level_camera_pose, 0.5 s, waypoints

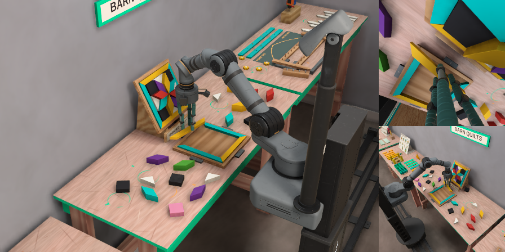R -5 1299 1954, 3 100 -3, -73 5 69, 35. Base. Camera 1377, 0 55 83, 100 0 0
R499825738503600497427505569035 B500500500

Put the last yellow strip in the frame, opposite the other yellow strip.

R501825741504600498420504560029
